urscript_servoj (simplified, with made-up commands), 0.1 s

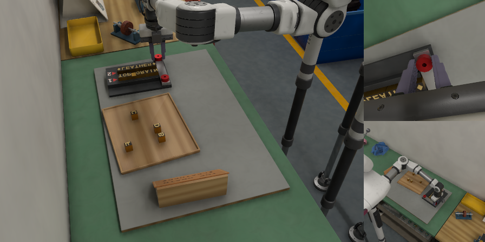R joints -11 99 102 102 83 76 8, 632 -321 52, -1 -1 -100, -99 13 0, 26. Torso joints 627. Base. Camera 822 780 772, -17 -71 -68, -96 26 -3
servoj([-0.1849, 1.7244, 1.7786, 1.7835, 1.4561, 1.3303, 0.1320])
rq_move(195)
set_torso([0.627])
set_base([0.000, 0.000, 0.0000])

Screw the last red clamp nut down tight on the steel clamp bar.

servoj([-0.1870, 1.7104, 1.7665, 1.7865, 1.4746, 1.3459, 0.6488])
rq_move(255)
